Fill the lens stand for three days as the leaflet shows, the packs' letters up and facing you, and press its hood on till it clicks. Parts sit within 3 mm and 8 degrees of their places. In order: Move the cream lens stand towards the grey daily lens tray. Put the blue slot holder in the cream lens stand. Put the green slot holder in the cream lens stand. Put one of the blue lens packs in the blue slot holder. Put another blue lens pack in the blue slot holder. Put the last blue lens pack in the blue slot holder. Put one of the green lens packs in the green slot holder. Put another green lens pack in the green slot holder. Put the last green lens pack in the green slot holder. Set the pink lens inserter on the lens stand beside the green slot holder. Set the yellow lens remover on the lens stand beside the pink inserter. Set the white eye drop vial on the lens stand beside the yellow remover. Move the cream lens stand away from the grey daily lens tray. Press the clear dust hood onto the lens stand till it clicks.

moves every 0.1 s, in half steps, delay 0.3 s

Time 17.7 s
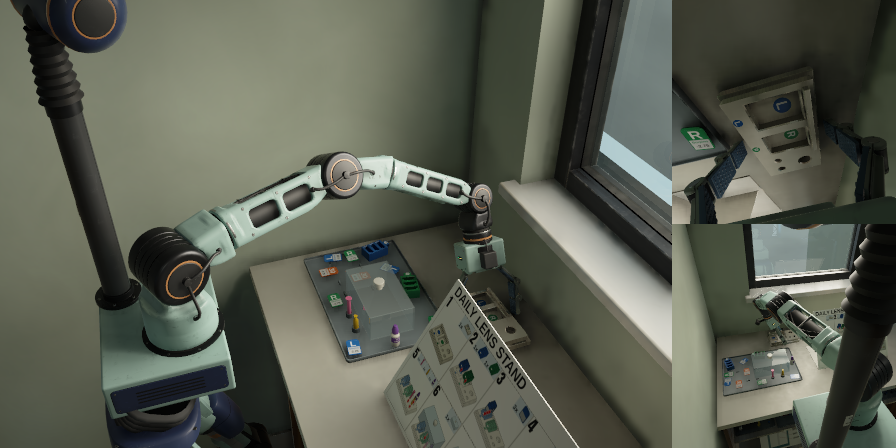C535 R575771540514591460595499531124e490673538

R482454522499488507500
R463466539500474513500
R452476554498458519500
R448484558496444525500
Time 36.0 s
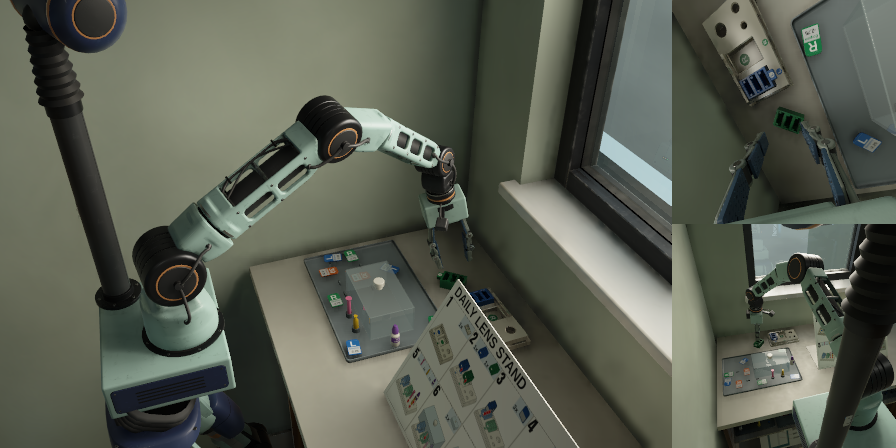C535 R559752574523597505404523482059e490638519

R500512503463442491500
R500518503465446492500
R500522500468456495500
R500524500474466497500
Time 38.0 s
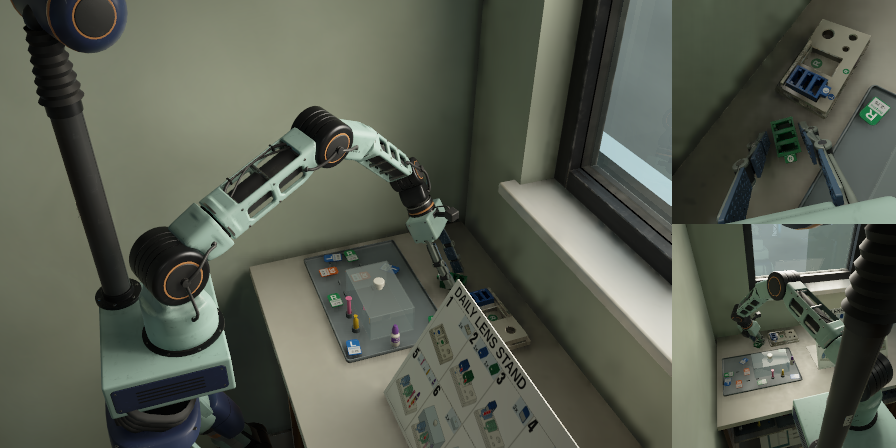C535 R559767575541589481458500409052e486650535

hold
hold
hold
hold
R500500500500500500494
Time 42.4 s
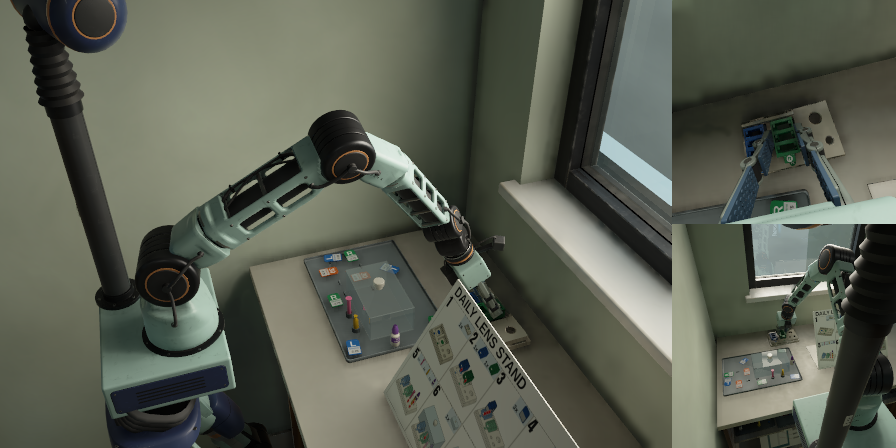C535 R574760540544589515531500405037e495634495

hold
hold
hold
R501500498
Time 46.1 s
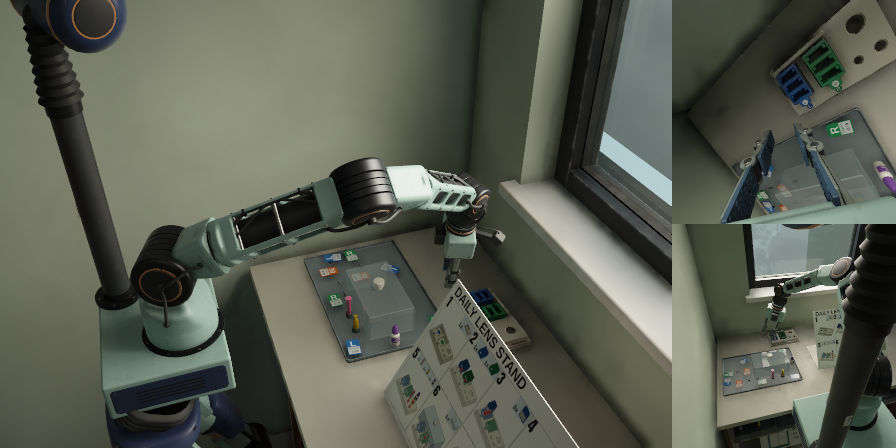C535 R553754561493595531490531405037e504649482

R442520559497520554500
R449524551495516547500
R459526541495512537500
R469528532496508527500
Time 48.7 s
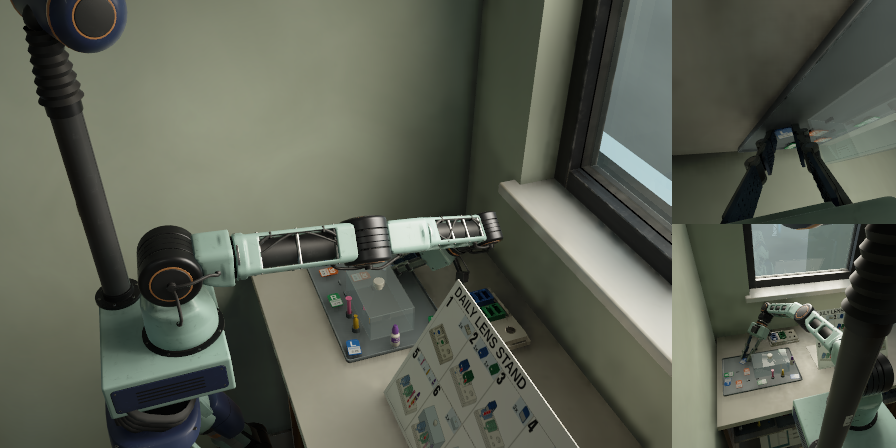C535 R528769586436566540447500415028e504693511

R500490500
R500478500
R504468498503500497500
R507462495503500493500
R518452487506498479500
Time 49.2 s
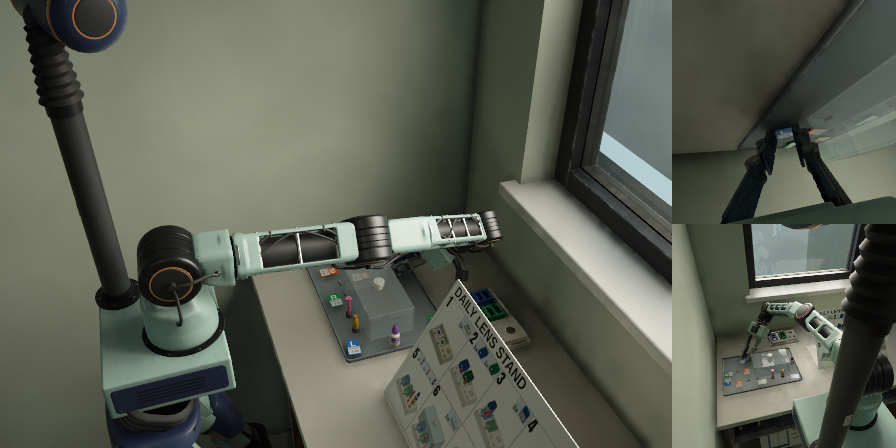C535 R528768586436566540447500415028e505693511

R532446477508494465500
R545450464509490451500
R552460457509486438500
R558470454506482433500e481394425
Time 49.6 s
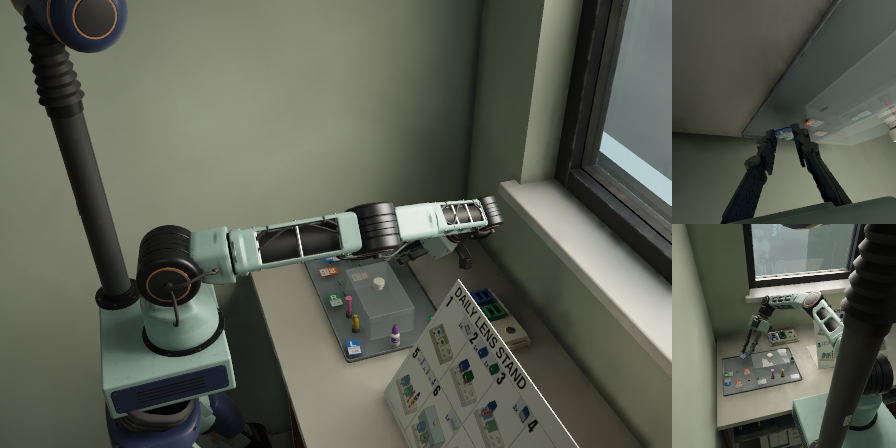C535 R531759584444572542449509415028e507681504

R560478454503480430500e475406441
R559486455498480432500
R560490454493480432500
R562496452487478430500
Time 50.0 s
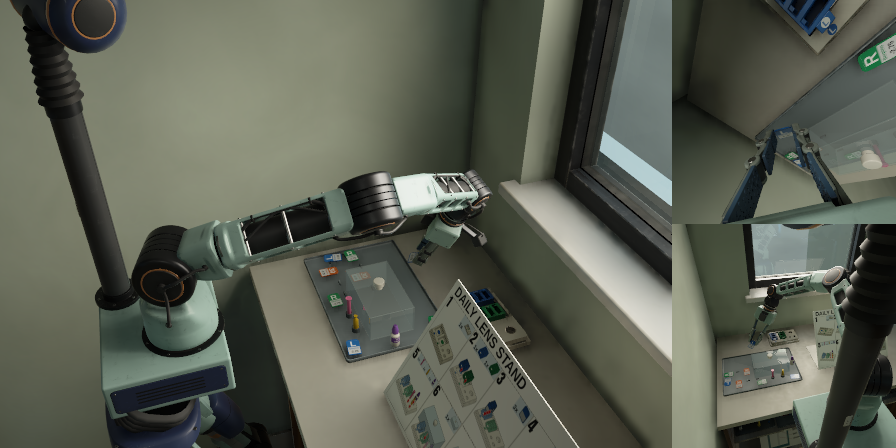C535 R543751575478588541470534411028e506656487

R559500455483480435500
R554502459481482441500
R546504465481486451500
R536504475483490463500
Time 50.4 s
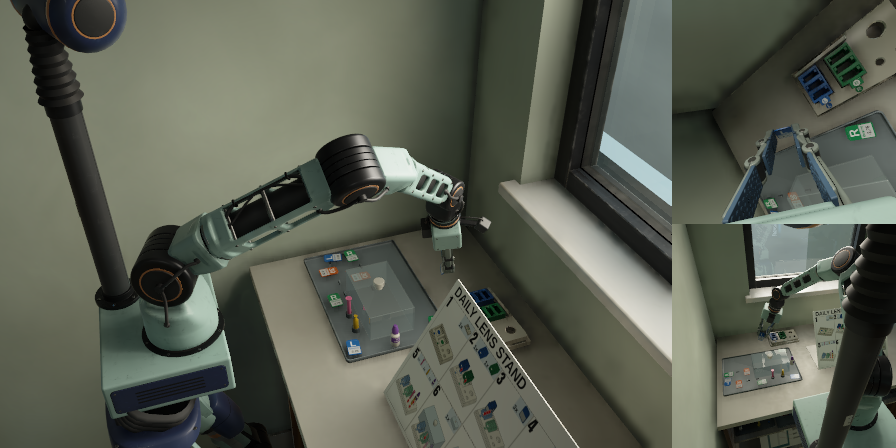C535 R556749565519591536505535407028e499638483

R525504482486494473500
R521504484488496477500
R523502485488496477500
R524502489488498480500
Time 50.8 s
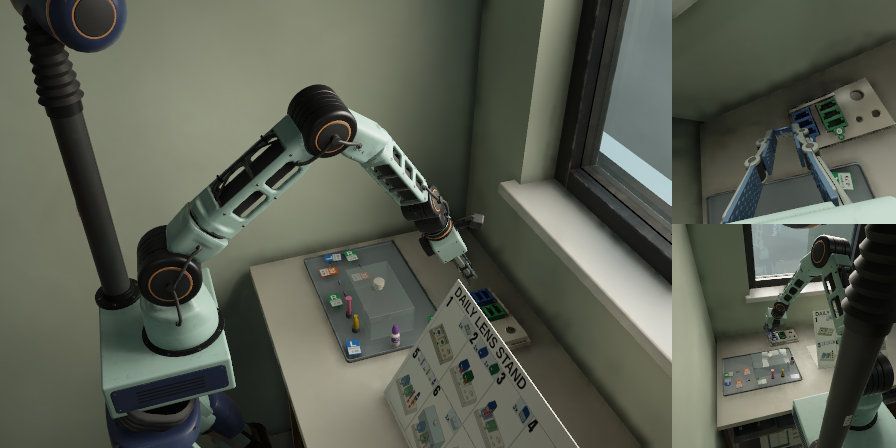C535 R565750558545584529525519405028e488625501

R522506489488498480500
R519510489490498484500
R515510494493498487500
R508510496495500491500
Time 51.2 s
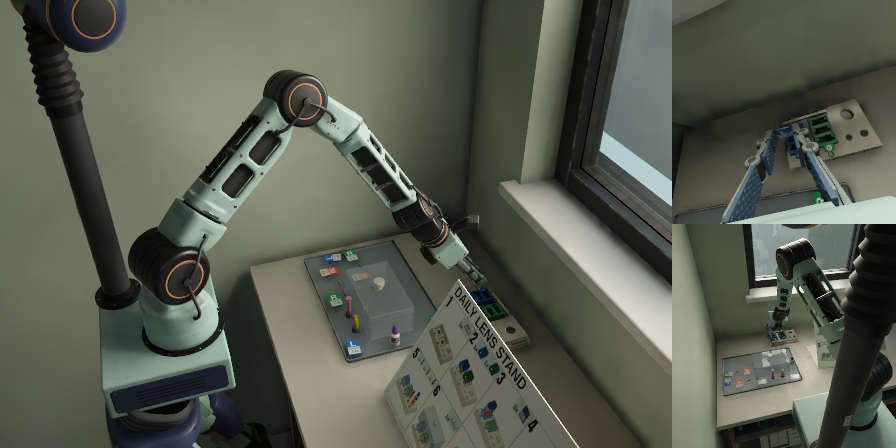C535 R569751555556579524530508405028e476627527

hold
R500502500
hold
hold
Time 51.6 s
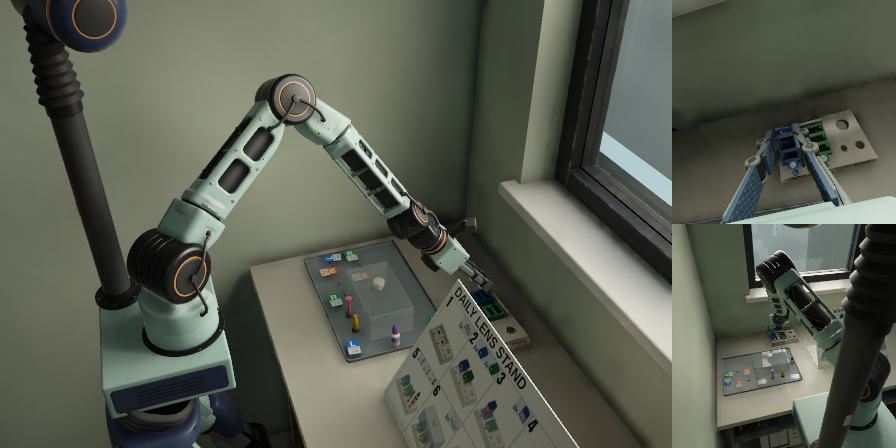C535 R571753554562575521532500405028e470634541

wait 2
R499504502
R500508503
R502510501
R500510500
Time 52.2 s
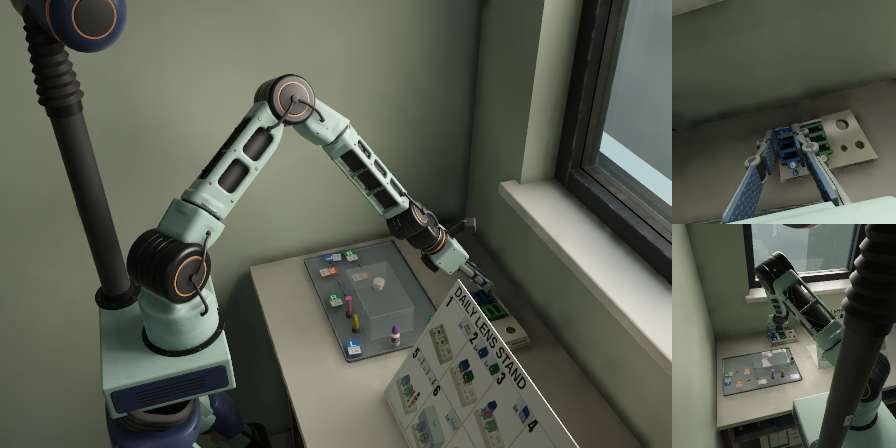C535 R571753553563575521532500405028e469635542

R500510500
R500508500
R500508500
R500510500
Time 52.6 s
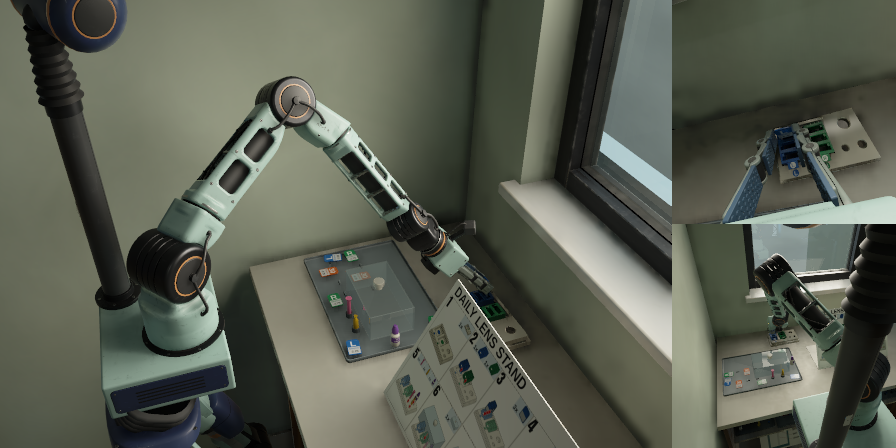C535 R571755554563575521532500405028e470637543

R500512500
R500510500
R500508500
R500508500
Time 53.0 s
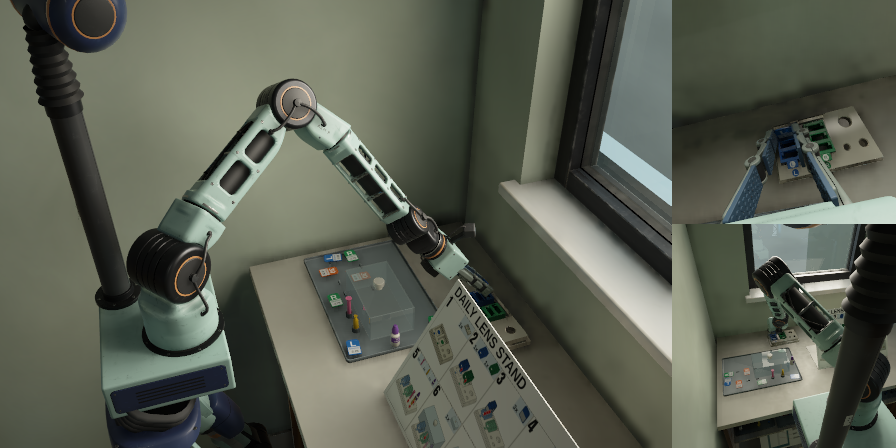C535 R571757554563575521532500405028e470638544

R500510500
R500508500
R500504500
R500504500499500502510
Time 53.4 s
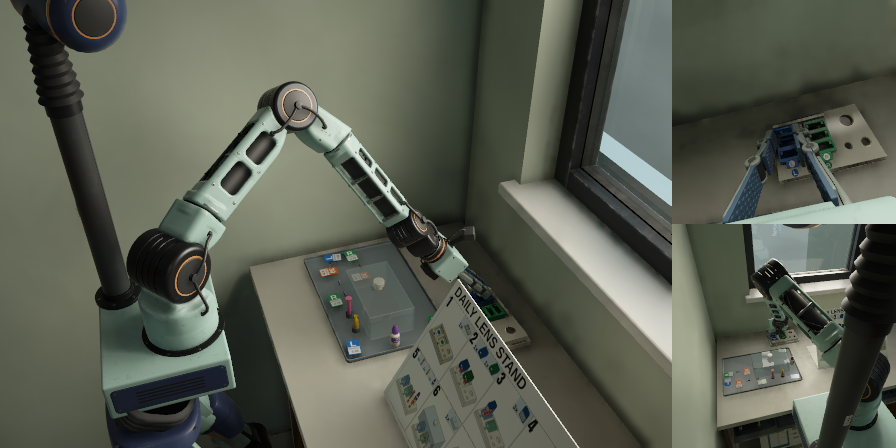C535 R571759554563575521532500405028e470640545

R500504500499500502506
hold
hold
hold
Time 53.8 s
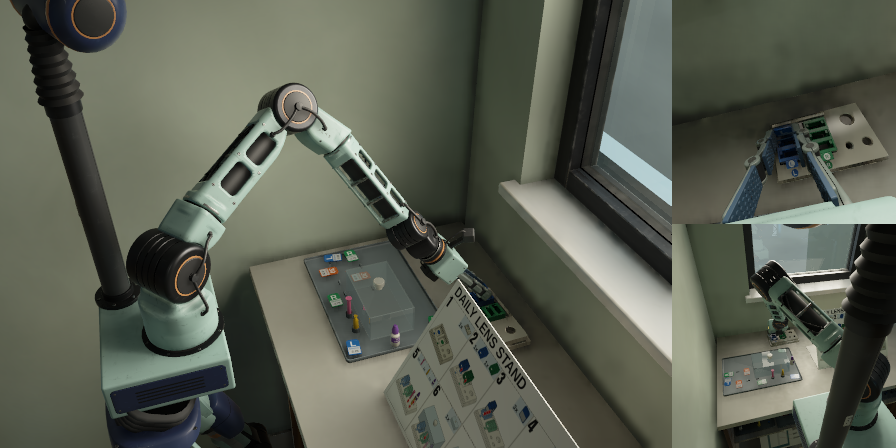C535 R571760554562575521532500405031e471641545

hold
R500488500
R500476500
R500466500
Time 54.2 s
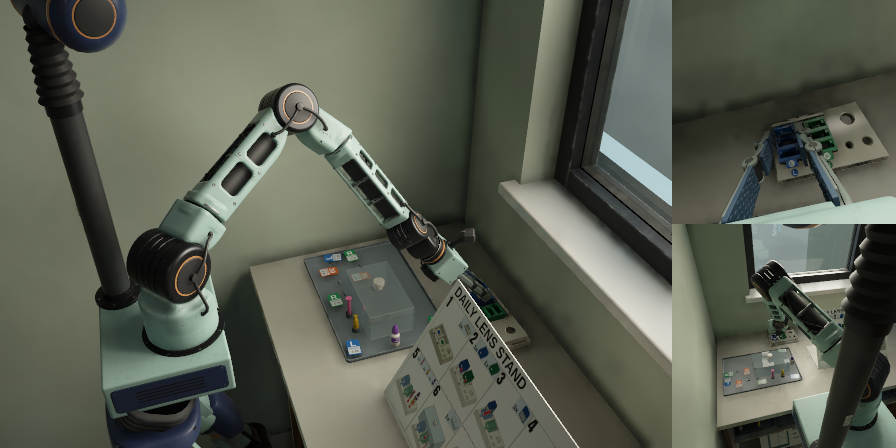C535 R571761554562575521532500405034e471641545

R500460500502500501500
R494452498505504504500
R488444493509512505500
R473442489520528511500
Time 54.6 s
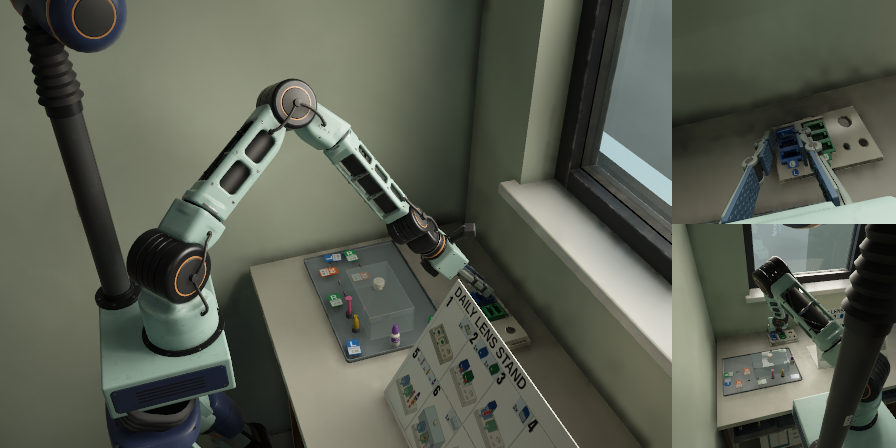C535 R571756554562575521532500405034e470637543

R461442481529542518500
R450448475535554523500
R443458475540560527500
R441472478538562526500
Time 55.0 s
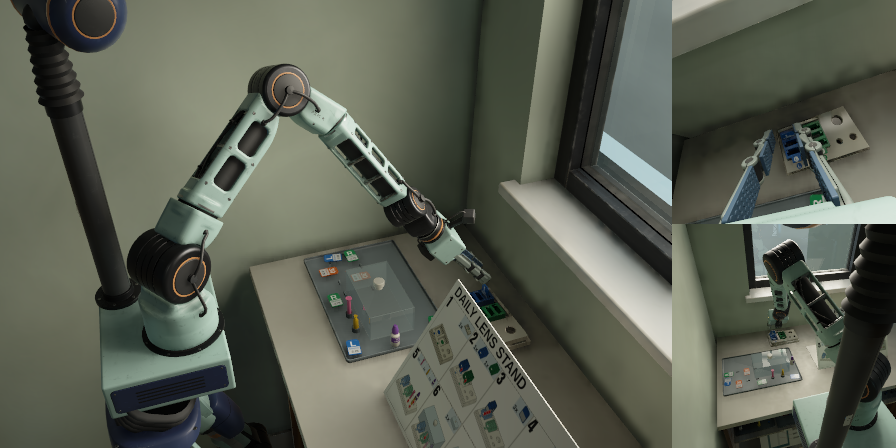C535 R568744552561576520521509403034e468624534

R443482475537564525480
R440488475537566525500
R440492472537566525500
R440496475535566523500
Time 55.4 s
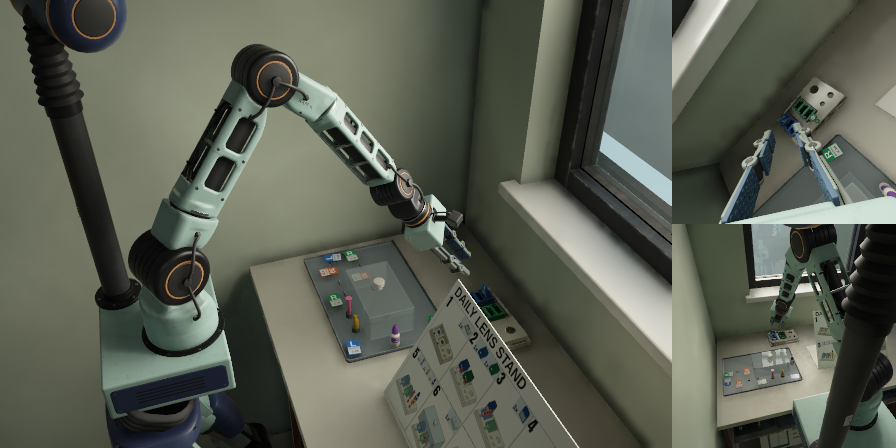C535 R557735547555582517475536410034e464611517

R442500473532568524500
R442504476531568522500
R443508475529570521500
R443510475526568521500
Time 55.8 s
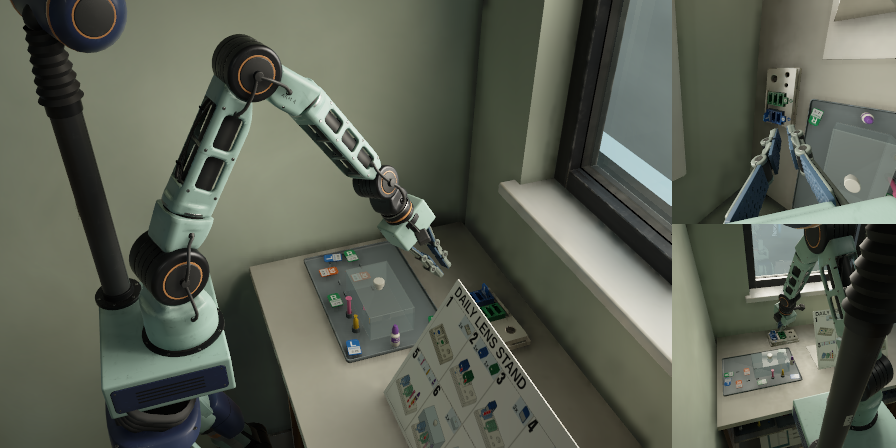C535 R544732541548586515430548447014e458604509

R442514473525570520500
R442518473523570519500
R442522476523570519500
R443528475521570519500
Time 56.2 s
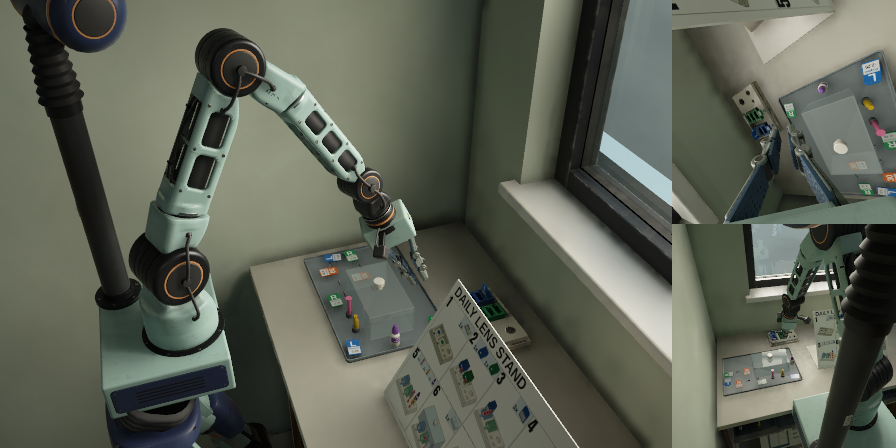C535 R531734535541591512409541502014e453601507

R443532475519572518500
R442540476517572517500
R445546476516570515500
R449554477514566514500
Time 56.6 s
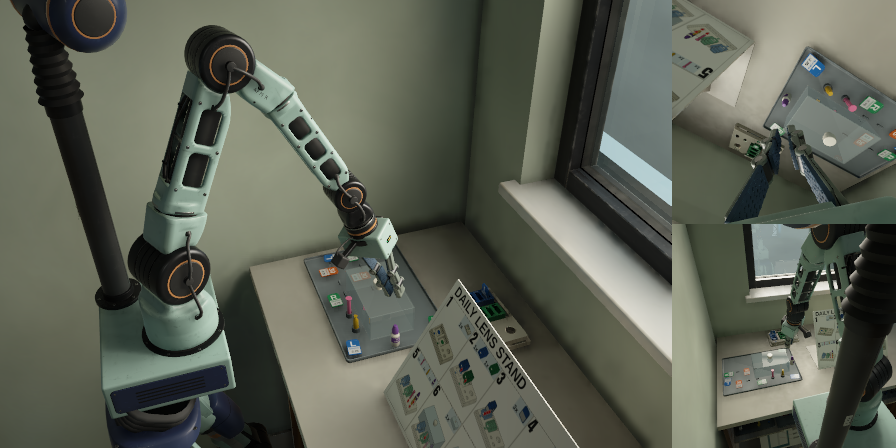C535 R518739529533594509420523556014e449600508

R455558479511558512500
R464560484508544509500
R478554490505528507500
R487546494503518505500
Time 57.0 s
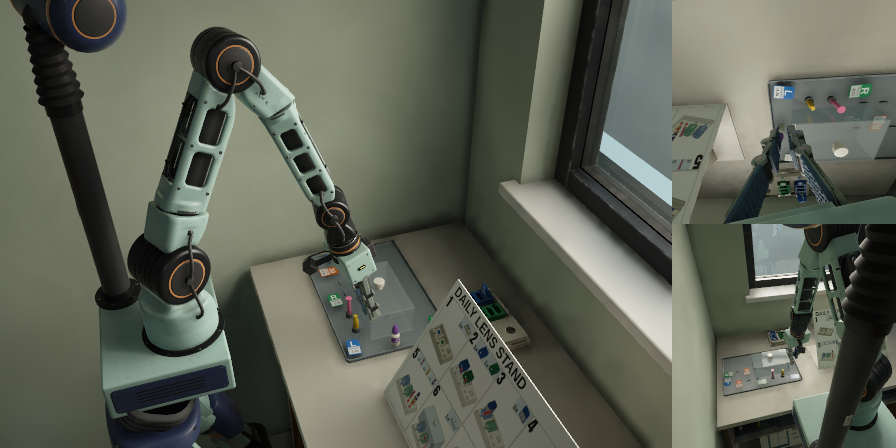C535 R506749524525597505459506591014e452602511

R494532498
R497516500502502501500
hold
hold
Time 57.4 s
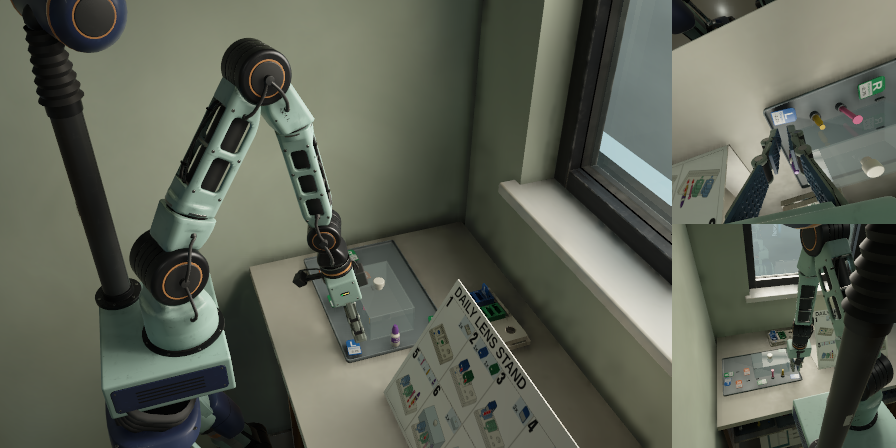C535 R501761521521598503483500599014e463608512

R500500500
R500506497
R500510497
R498510499
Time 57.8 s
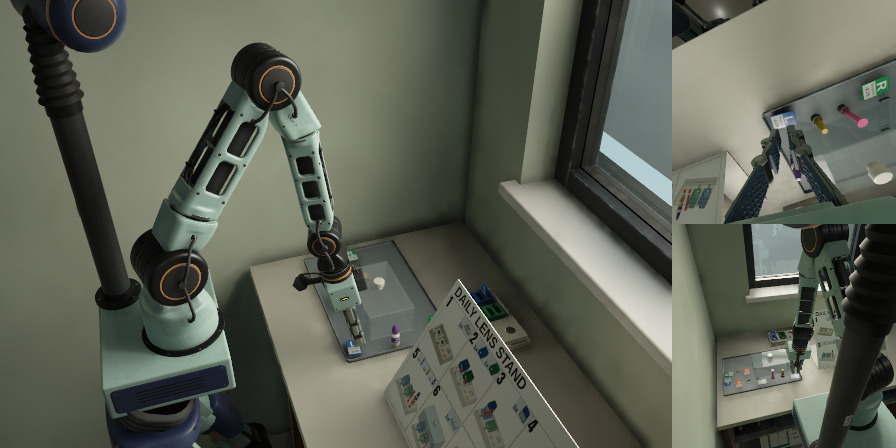C535 R500763521521598504484499599014e466609511

R500510500
R501512498e515510494
R500512500e515510494
R500508500e511506496
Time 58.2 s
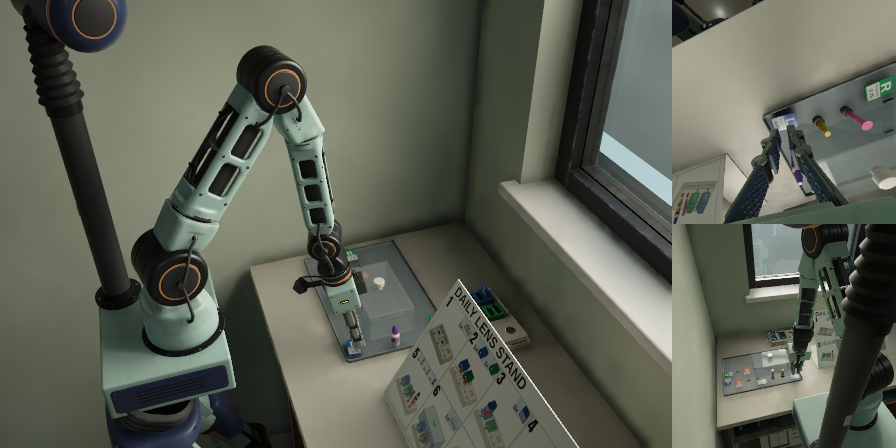C535 R500765521521598504484499599014e468610511

R500506500e510506498
R500506500e507506498
R500506500e506504499
R500504500e506504499
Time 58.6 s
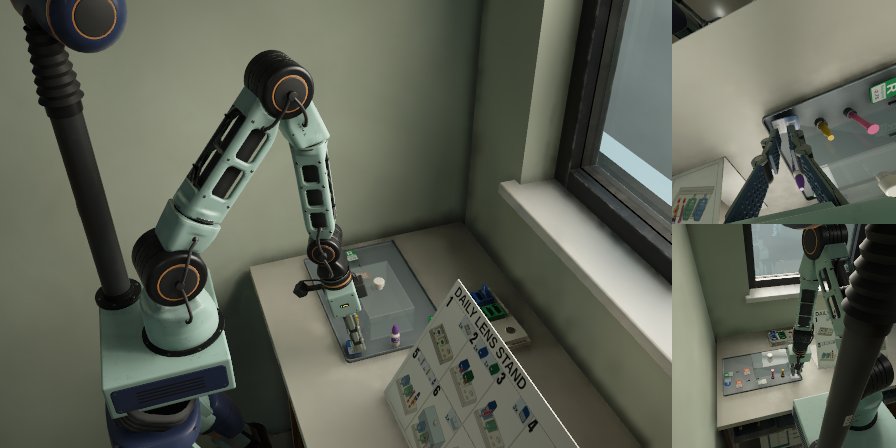C535 R500767521521598504484499599014e471612510

R500500500
hold
hold
hold
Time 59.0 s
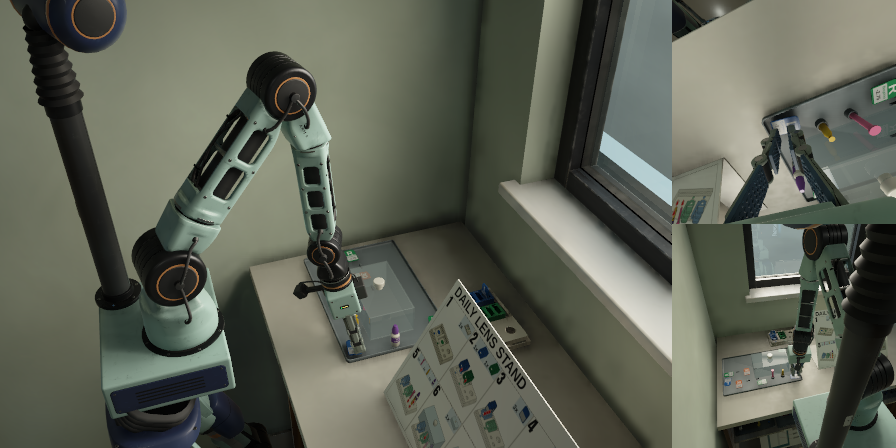C535 R500768521521598504484499599014e472613510

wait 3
R500502500
R506502502
R512502504
R515502504
R515502504
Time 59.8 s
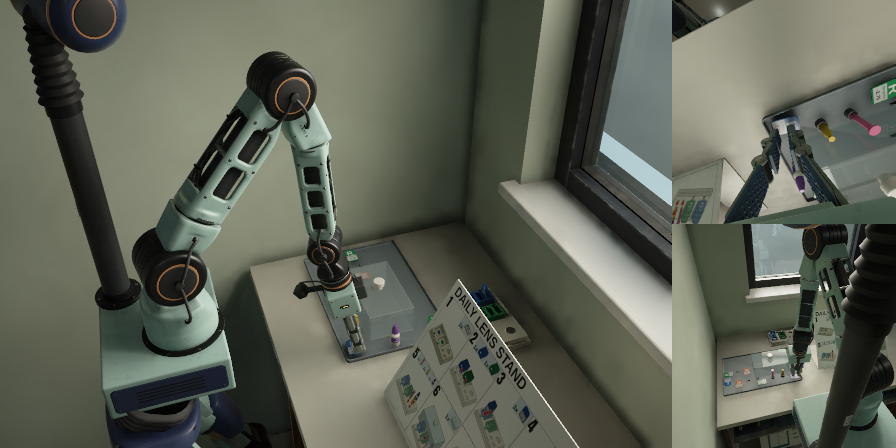C535 R500768521521598504484499599014e472613510

R515502504
R515502504
R510502503
hold
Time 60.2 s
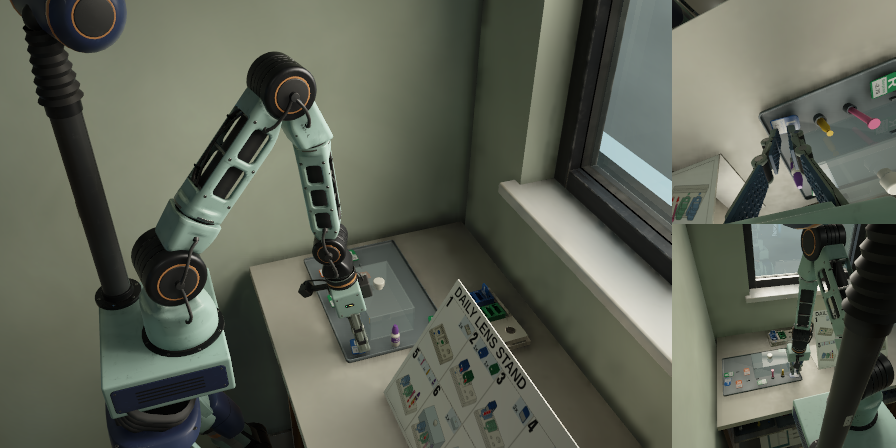C535 R503768522521598504484499599014e472613511

R502496501
R500490500
R500490500
hold
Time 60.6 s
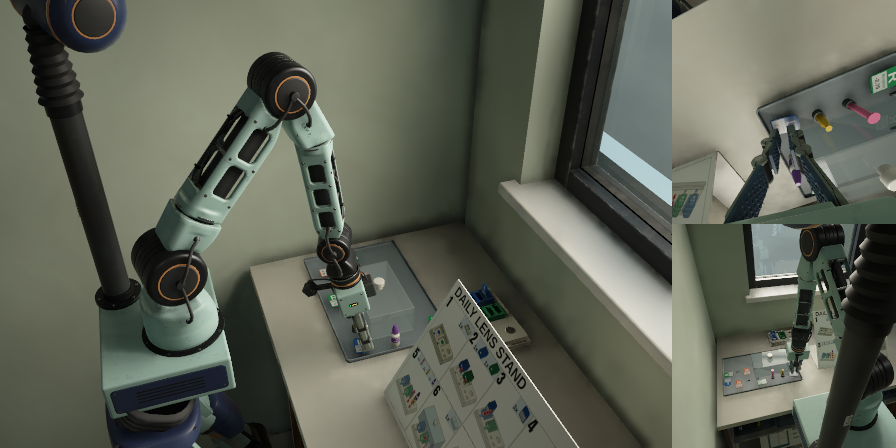C535 R505768522521598504484499599014e472614512

hold
R500480500
R500456500
R500440500
